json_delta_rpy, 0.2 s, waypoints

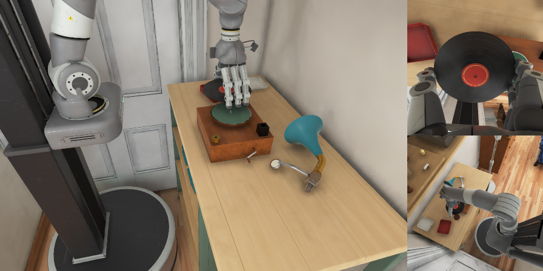R 535 13 134, 1 -2 -100, 10 -99 2, 152, tips 0 -98 173, 30 91 178, 0 97 175, -30 91 178. Base. Camera 282 -742 550, 17 77 -62, 98 -21 1

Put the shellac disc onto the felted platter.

{"arm": {"position": {"x": -3.5, "y": -42.6, "z": 0.9}, "rotation": {"roll": -0.6, "pitch": 0.4, "yaw": -2.5}, "thumb": {"thumb_x": 0.0, "thumb_y": 9.7, "thumb_z": 4.3}, "index": {"index_x": 0.0, "index_y": -5.7, "index_z": 2.3}, "middle": {"middle_x": 0.0, "middle_y": -4.9, "middle_z": 1.8}, "ring": {"ring_x": 0.0, "ring_y": -6.2, "ring_z": 2.5}}}
